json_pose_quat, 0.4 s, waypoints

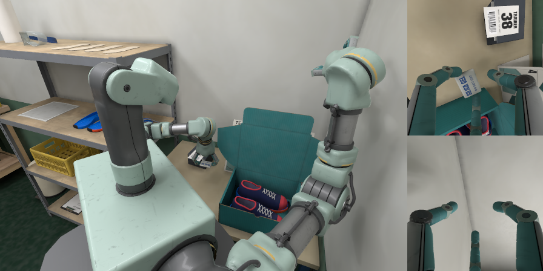R 633 11 668, 84 53 -11, -37 70 61, 75, tips 0 -45 147, 39 23 146, -39 23 146. L 437 400 165, 19 25 -95, 60 73 31, 58, tips 0 34 145, 34 -16 146, -35 -17 146. Base. Camera -27 -305 800, 46 73 -51, 84 -54 -1
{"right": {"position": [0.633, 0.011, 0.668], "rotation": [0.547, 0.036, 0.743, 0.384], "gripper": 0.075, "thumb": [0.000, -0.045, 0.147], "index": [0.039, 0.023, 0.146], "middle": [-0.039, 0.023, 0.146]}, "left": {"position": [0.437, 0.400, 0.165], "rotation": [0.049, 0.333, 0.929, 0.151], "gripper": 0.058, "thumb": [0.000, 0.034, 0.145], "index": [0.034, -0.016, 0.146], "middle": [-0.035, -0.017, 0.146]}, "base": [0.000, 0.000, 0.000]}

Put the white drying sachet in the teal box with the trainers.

{"right": {"position": [0.634, 0.011, 0.667]}, "left": {"position": [0.497, 0.245, 0.164], "rotation": [0.064, 0.431, 0.888, 0.143], "gripper": 0.043, "thumb": [0.000, 0.035, 0.145], "index": [0.026, -0.015, 0.144], "middle": [-0.027, -0.015, 0.144]}}
